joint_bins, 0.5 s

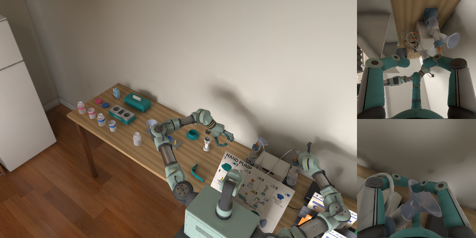R joints 92 34 -88 81 -138 56 -39, 761 -156 210, 78 23 -58, 5 -95 -31, 23, tips 0 -23 132, -3 0 131, -29 17 136. L joints 114 63 -106 96 -63 67 37, 531 237 265, 24 -72 -66, 87 46 -19, 31, tips 0 24 133, 20 -12 133, -20 -12 133. Torso joints 363. Base. Camera -574 -204 1468, 60 45 -67, 61 -79 1

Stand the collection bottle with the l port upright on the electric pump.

120 136 135 140 100 138 168 15 128 128 128 128 128 128 128 128 128 128 128 128 128 128 128 128 57 128 128 128 128 128 128 128 128 128 128 128 128 128
